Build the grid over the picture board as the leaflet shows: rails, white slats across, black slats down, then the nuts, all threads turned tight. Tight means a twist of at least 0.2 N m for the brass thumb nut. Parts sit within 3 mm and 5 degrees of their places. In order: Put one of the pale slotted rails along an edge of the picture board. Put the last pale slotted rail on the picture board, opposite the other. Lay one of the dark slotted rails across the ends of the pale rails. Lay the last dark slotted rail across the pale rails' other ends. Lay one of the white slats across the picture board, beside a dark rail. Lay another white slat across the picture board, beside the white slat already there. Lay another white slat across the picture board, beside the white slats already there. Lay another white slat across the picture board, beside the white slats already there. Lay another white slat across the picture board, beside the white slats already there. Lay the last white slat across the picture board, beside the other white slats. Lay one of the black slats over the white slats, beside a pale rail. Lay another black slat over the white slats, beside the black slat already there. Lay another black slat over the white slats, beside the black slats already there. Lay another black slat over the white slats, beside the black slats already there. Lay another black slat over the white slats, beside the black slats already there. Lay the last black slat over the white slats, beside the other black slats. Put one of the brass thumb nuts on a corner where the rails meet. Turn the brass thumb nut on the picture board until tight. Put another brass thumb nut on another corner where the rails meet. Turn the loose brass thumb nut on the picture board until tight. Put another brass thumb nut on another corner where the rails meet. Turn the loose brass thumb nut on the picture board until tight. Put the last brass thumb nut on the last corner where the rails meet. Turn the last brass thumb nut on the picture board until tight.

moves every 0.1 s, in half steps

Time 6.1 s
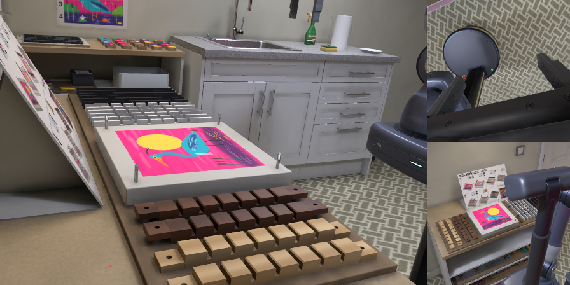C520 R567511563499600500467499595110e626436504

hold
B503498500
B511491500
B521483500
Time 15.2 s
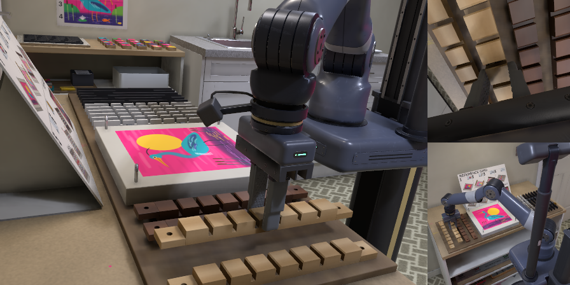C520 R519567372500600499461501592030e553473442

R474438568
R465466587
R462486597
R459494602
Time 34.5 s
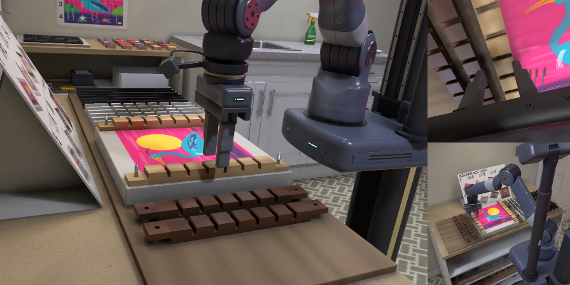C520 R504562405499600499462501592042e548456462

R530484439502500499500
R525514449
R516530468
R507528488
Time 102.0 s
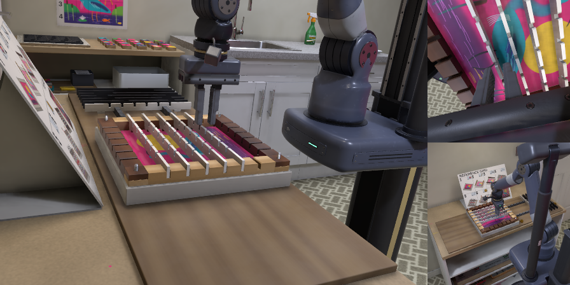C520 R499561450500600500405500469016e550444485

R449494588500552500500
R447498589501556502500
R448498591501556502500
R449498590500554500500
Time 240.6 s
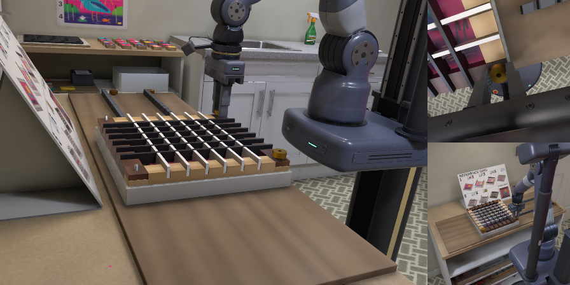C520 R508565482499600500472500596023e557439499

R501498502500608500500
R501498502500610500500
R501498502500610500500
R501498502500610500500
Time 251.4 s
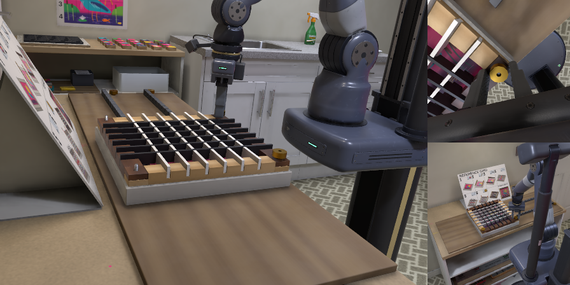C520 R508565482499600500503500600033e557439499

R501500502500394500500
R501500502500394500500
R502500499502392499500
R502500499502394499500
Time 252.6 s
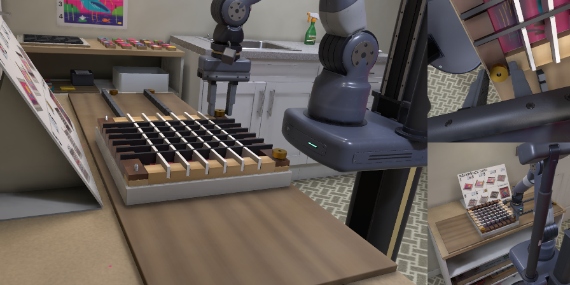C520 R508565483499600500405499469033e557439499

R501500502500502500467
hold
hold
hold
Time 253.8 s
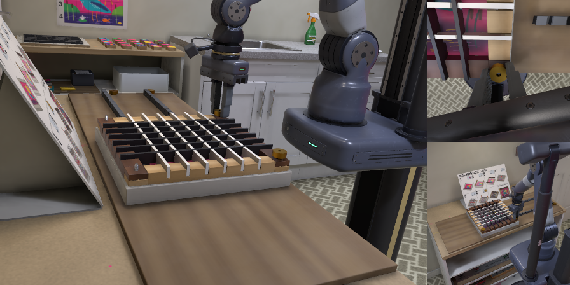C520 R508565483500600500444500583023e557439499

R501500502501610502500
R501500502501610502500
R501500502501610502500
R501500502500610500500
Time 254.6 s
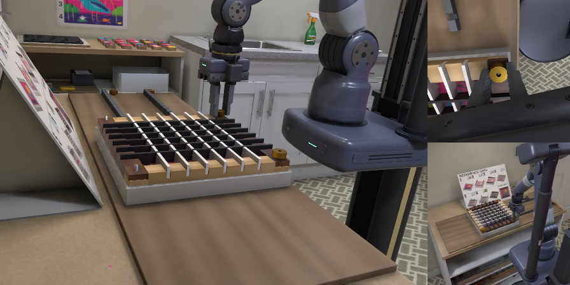C520 R508565482499600500587501549026e557439499

R501500502498612501500
R501500502500612500500
R500500500500612500500
R502500499500612500500
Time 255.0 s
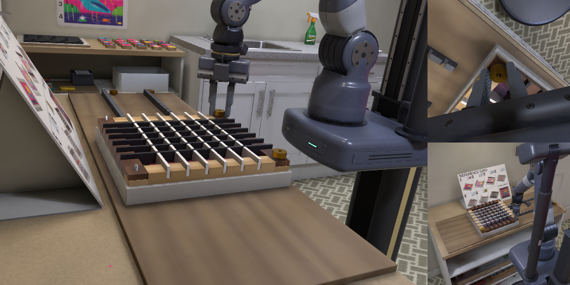C520 R508565482500600500594500467026e557439499

R500500500501606502500
R501500502501564502500
R501498502500522500500
hold
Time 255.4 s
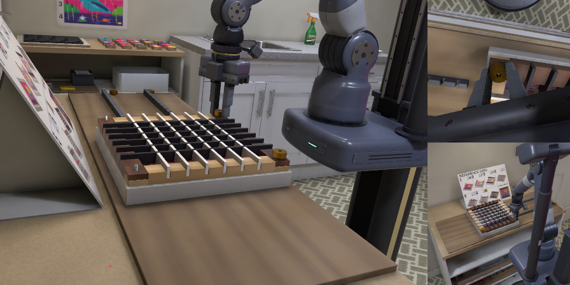C520 R508565482499600500574501433024e557439499

hold
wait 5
R501498502500530500500
R501498502500554500500
R501498502498542501500
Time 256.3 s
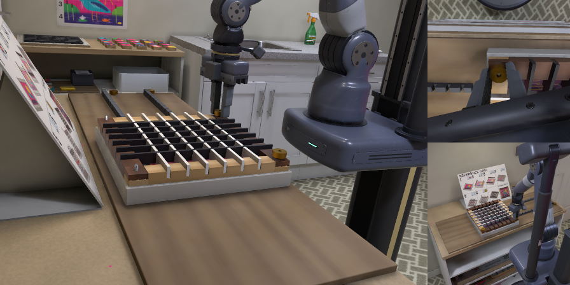C520 R508565483500600500560500420025e557439499

hold
hold
R501498502500502500512
hold
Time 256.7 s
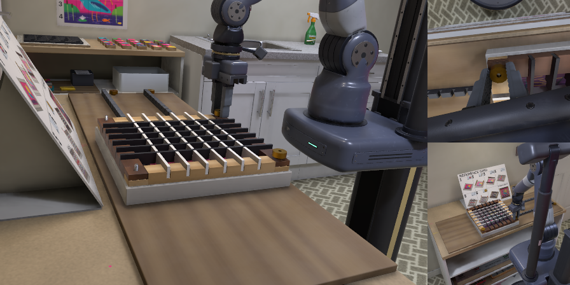C520 R508565483499600499555500416025e557439499

hold
hold
R501496502
R497480509
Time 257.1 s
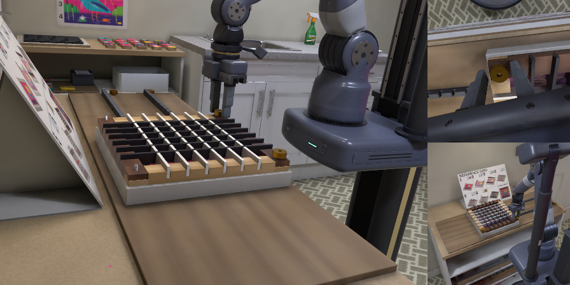C520 R508565483499600499554500416037e557439499

R490464522500496500500
R477470542500468500500
R466486560500438500500
R462496570502424499500
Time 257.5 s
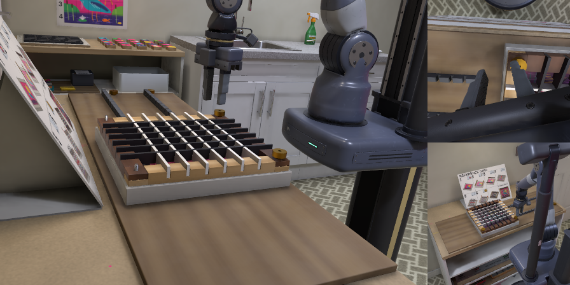C520 R503559491499600499573500431037e559438503

R463498572502422499500
R462500570500422500500
R461498572500422500500
R461500572500422500500
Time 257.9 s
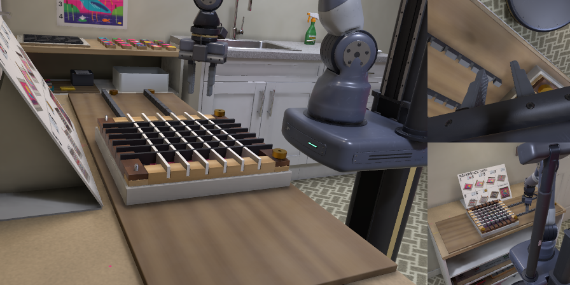C520 R494559507500600500599500484037e554439508

R460500570500422500500
R462500570500422500500
R461498572500420500500
R462500570501422502500
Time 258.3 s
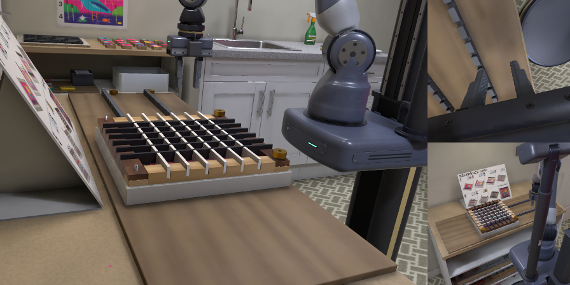C520 R486559523500600499591500542037e547442515

R462500570501422502500
R461498572502422499500
R461500572502422499500
R462500570500424500500
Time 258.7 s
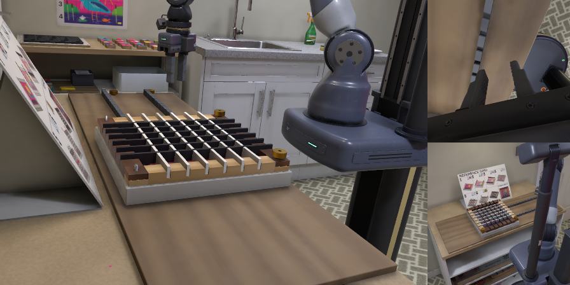C520 R478559537500600500557500582037e540447522

R462498570500424500500
R462500570500422500500
R462500570500422500500
R462500570500422500500
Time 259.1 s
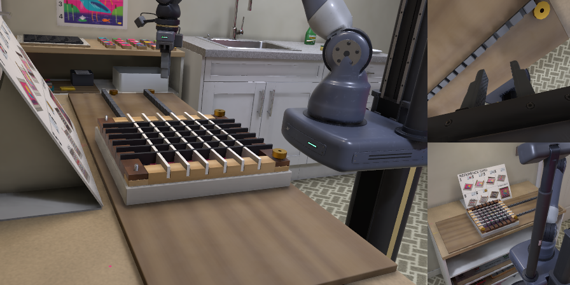C520 R469559555500600500495500600037e534453529

R462504570500422500500
R464510567501426502500
R466514562501432502500
R472520552500446500500
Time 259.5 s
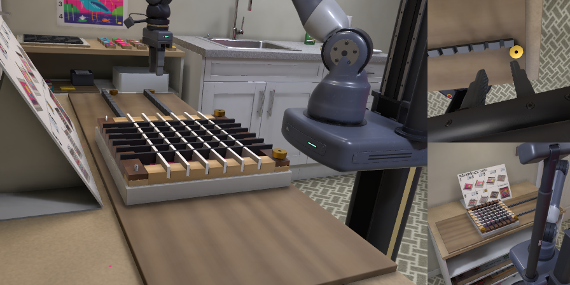C520 R460561570500600500442500581037e527461537

R480526539500464500500
R488526522501482502500
R497522509
R501512502
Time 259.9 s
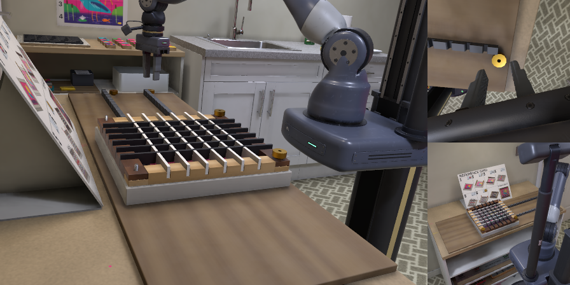C520 R457567576500600500429500570037e523467541

hold
hold
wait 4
R501498498
hold
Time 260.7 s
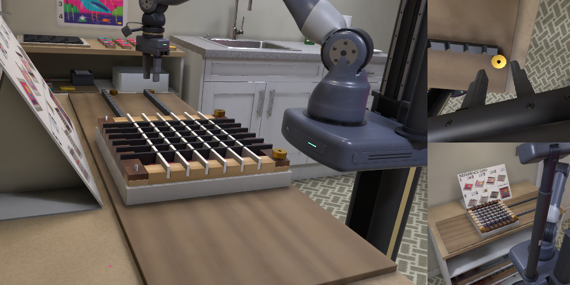C520 R457567576500600500429500571037e523467541

hold
hold
R502512499
R500526500
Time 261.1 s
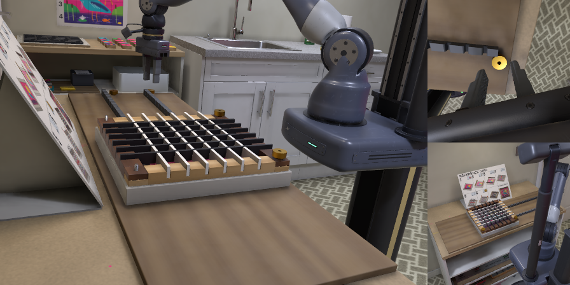C520 R457569576500600500429500571037e523468541

R500532500
R502532499501500502500
R502530499
R502524499
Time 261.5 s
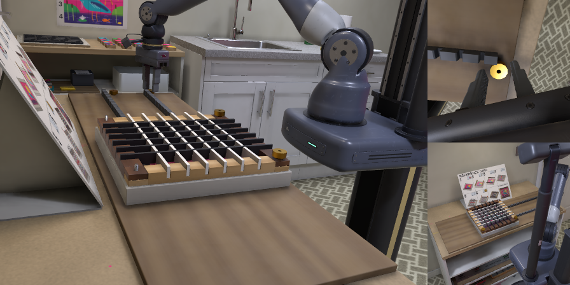C520 R457576576499600500429499571037e521471543

R502516499
R502506499
R502500499
R502498499500500500464
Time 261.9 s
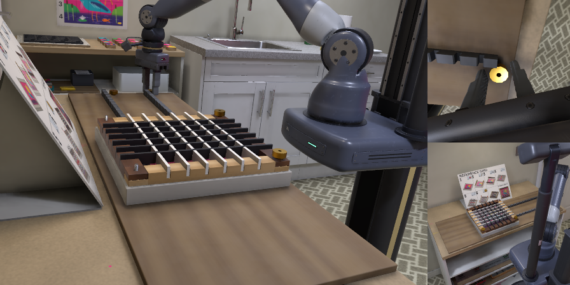C520 R457578576499600500429499571036e520472543

hold
hold
hold
hold
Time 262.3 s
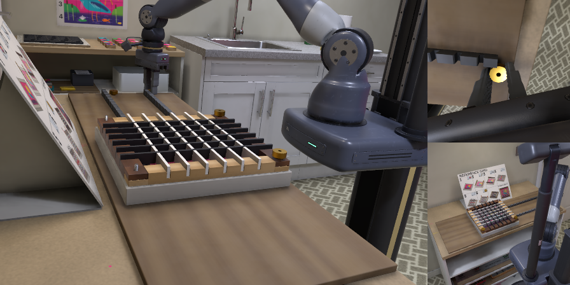C520 R457578576499600500429499571023e520472543

hold
R500472500
R501444496500498500500
R500422479500486500500
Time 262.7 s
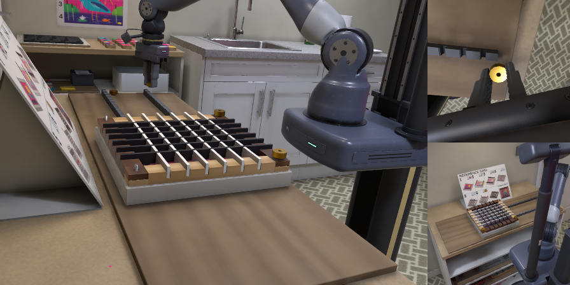C520 R457570575499600500428499569023e522469542

R500416458500474500500
R497430432500458500500
R495458412499444498500
R495480399499438498500
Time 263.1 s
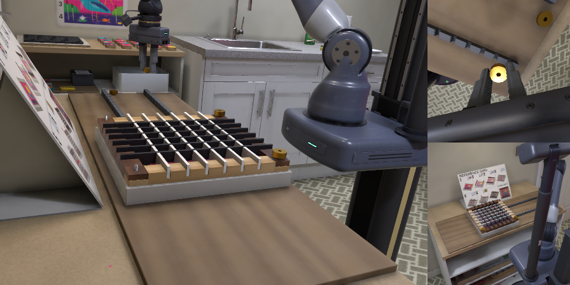C520 R456557559500600500408499539023e526460533

R495488397500438500500
R495492397498440501500
R494494395498440501500
R496494395500438500500
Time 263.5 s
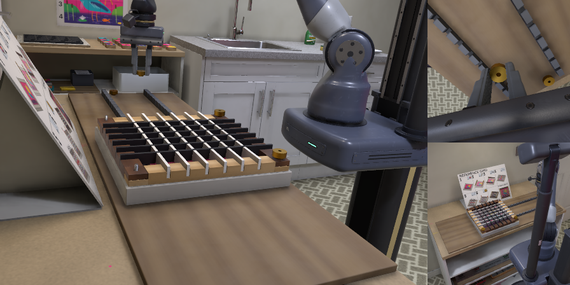C520 R454556535499600500400499493023e527456522

R495492397500438500500
R495494397498440499500
R495494397498440499500
R494494395500438500500
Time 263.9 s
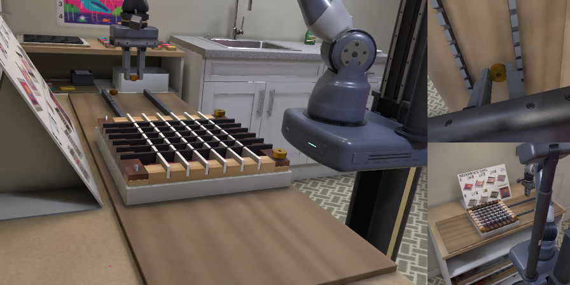C520 R452555512500600500414500448023e527455511

R495492397500440500500
R494492395498438501500
R493494398498440501500
R494494395500440500500
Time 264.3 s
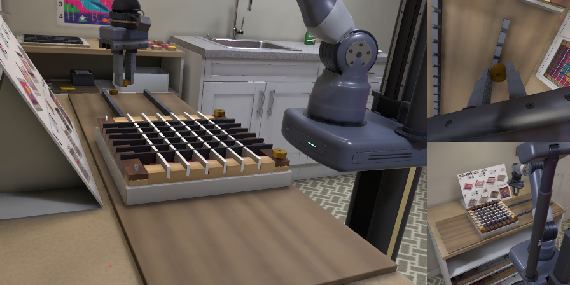C520 R450554489500600501447500415023e526457501

R495494397500438500500
R493492400498440499500
R496494407498446499500
R496494418498452501500
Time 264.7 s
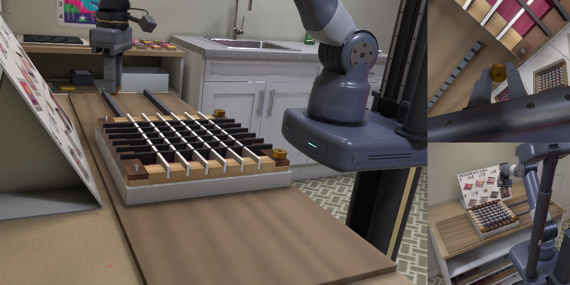C520 R449553467500600500489500401023e524461491

R498494436500462500500
R497496455500472500500
R500498471498482501500
R500496487498492501500
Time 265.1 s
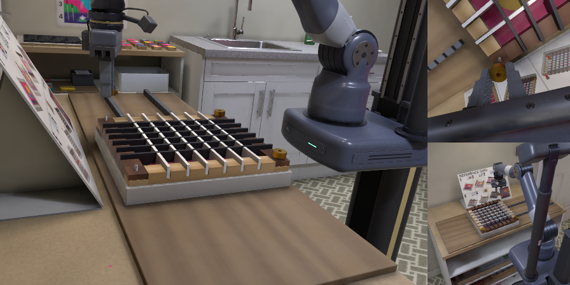C520 R448552457500600500508500400023e523464485

hold
hold
R501500502500500500500
R501502502
R501516502
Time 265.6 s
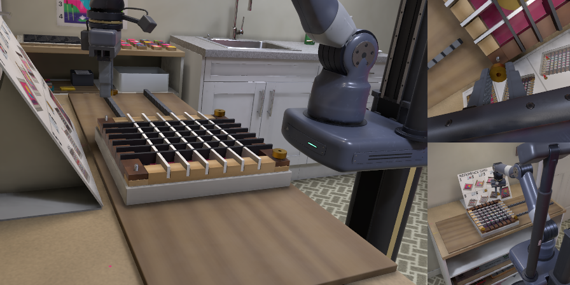C520 R448552457500600500509500400023e522464485

R501532504
R501540504499500502500
R501536504
R502526501
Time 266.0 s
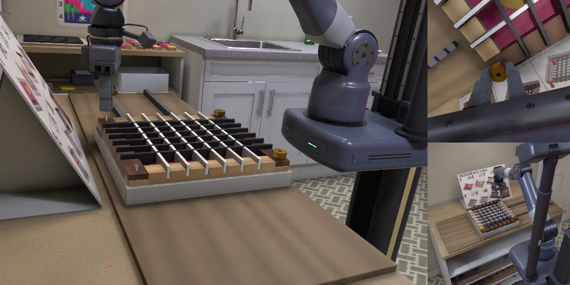C520 R448561458499600500509500400023e521466484

R502516501
R502512501
R501512502
hold
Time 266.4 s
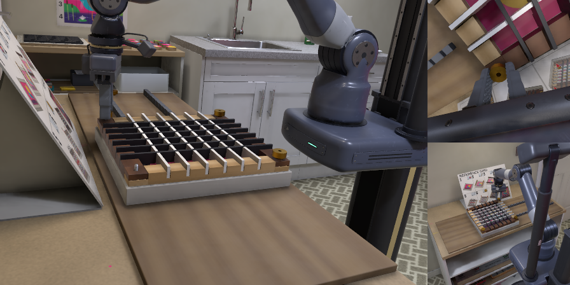C520 R448564458499600500509500400023e520467484

hold
R502502499500546500500
R502502499500592500500
R502502499500606500500
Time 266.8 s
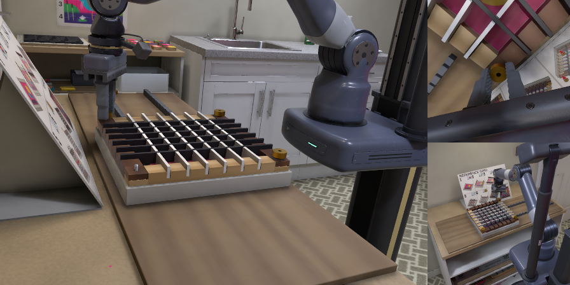C520 R448564458499600500485500401023e520467484

R502502499500610500500
R502502499498608501500
R502502499498610501500
R502502499500610500500
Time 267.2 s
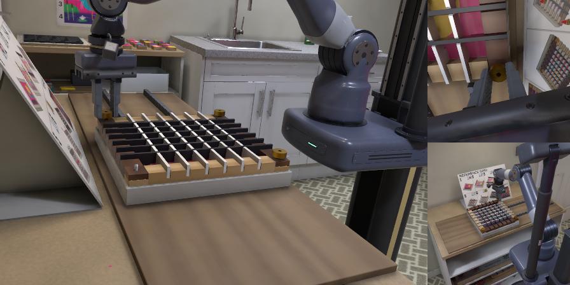C520 R448564458499600500412499453023e520467484

R502502499500608500500
R502502499500612500500
R502502499501610502500
R502502499501610502500
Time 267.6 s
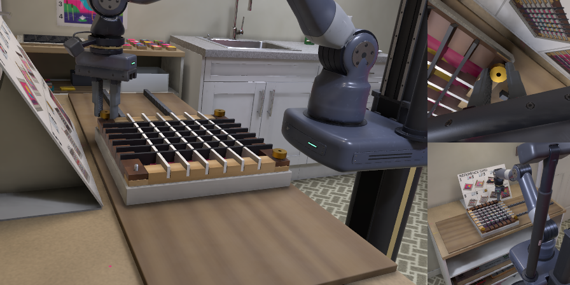C520 R448564458499600500406500534023e520467484

R502502499500608500500
R502502499500608500500
R500502500500608500500
R500502500500610500500
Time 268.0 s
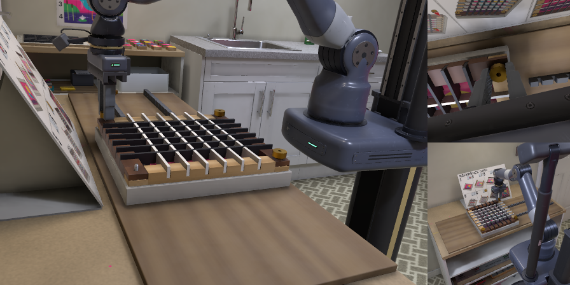C520 R448564458500600500460500592023e519468484

R500502500501610502500
R500502500501610502500
R500502500500612500500
R500502500500610500500
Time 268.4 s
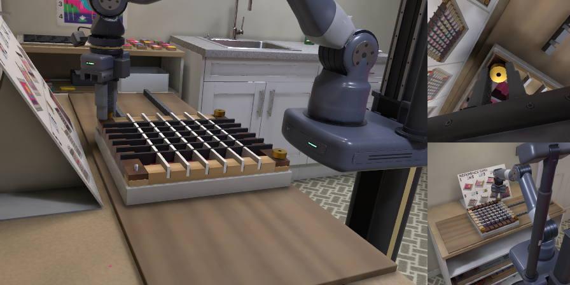C520 R448564458500600500541501591023e519468484

R500502500501610502500
R500502500501610502500
R500502500500610500500
R500502500500610500500
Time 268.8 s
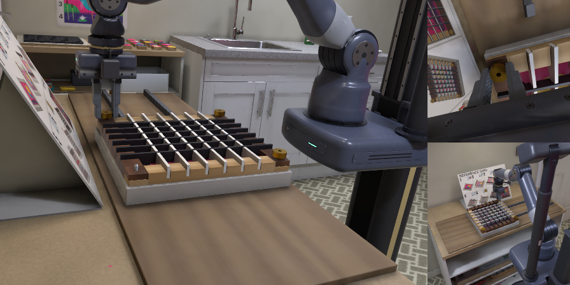C520 R448564458500600500595500532023e519468484

R501502502501610502500
R502502501501610502500
R502502501500610500500
R502502501500608500500
